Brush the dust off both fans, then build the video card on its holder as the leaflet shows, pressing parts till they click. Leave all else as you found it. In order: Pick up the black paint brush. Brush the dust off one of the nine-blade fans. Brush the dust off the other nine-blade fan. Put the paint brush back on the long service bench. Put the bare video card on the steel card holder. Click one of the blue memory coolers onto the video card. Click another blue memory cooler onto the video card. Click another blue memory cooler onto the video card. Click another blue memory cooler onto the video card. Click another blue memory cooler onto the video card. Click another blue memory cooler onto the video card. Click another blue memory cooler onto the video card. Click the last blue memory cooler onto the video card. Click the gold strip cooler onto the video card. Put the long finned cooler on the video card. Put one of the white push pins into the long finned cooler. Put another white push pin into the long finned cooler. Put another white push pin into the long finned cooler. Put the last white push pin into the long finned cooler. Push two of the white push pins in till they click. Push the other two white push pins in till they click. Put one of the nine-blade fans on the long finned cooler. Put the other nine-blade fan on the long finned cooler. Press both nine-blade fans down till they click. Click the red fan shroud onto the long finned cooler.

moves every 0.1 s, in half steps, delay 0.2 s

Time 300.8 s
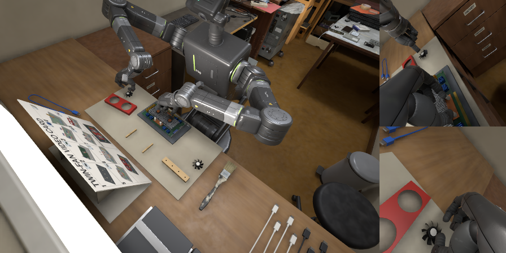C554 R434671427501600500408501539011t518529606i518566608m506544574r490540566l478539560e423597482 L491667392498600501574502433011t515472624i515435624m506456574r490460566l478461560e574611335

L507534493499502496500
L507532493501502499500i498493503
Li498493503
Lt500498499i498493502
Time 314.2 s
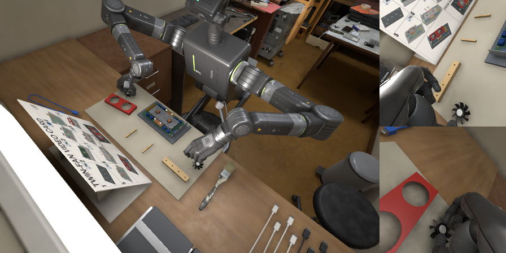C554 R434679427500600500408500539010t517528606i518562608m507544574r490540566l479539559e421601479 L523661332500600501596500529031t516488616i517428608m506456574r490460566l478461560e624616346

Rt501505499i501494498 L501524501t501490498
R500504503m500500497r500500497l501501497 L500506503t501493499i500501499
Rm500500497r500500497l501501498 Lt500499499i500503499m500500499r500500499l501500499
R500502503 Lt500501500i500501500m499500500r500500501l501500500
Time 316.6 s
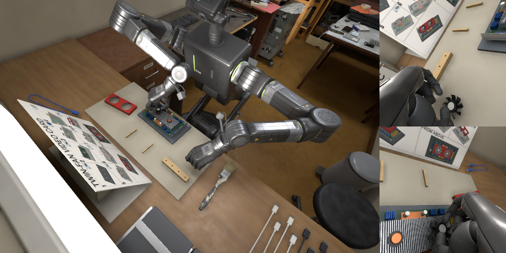C554 R478666392500600501402500480009t518530606i518563608m507544566r490542559l478541553e445589441 L524671331500600501597500525011t517471606i518434608m507457574r490460567l479461560e625620346

Rl501500501
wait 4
R499500501
R499504501497502500500
R497504503
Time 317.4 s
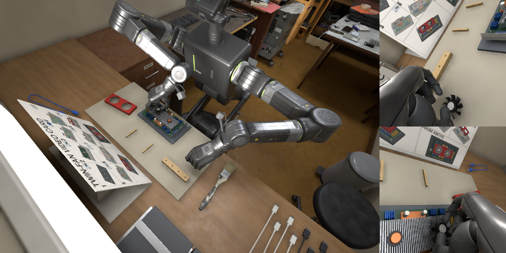C554 R478667392500600500402500480009t517530606i518563608m507544567r490541559l479541554e444589441 L524671331500600501597500525011t517471606i518434608m507457574r490460567l479461560e625620346

R496504504
R496504504
R498504504
R498504504
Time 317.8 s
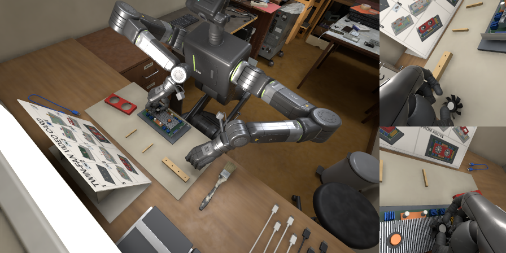C554 R477667392500600499402500481009t517530606i518563608m507544567r490541559l479541554e444590441 L524671331500600501597500525011t517471606i518434608m507457574r490460567l479461560e625620346

R500504503
R500504503
R500504503
hold
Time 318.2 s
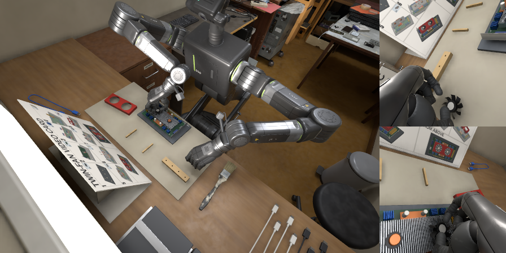C554 R477669392500600499402500481009t517530606i518563608m507544567r490541559l479541554e444591441 L524671331500600501597500525011t517471606i518434608m507457574r490460567l479461560e625620346

Rt499502499i500496499
Rt500503499m500500499r500501499l500500499
Ri501495499m500500498r500501498
Rt500504498i501494498m500500497l500501498
Ri501493498r499501498
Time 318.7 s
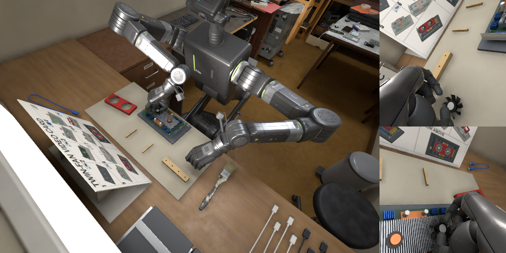C554 R477669392500600499402500481009t517530606i518563608m507544566r490542559l479541553e444591441 L524671331500600501597500525011t517471606i518434608m507457574r490460567l479461560e625620346

Rm500501498
Ri501494498r500501498l500500499
R500502503t500502499i500497499r500500499 L499506501
R500498503t501500500i501500500m500499501r500500501l500500501 L500522500497502500500
R500496503t500499500i500501500l500500501 L500536500
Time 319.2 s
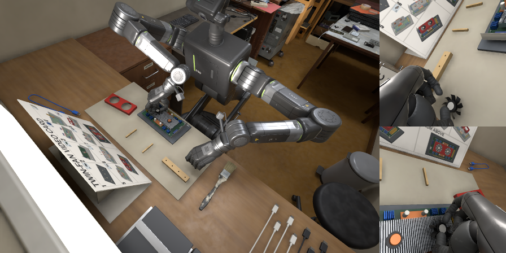C554 R477669392500600499402500481009t517530606i518563608m507545563r490543557l478542552e444591441 L524671331500600501597500525011t517471606i518434608m507457574r490460567l479461560e625620346

R500494503t500498500i500502500r500500501 L500538500
R500492503 L499530501
R500488503t500499500m500500503r500500502l500500501 L500516503
R500486503m500500506r500500503l501498505 L500506503t500498500i500505500
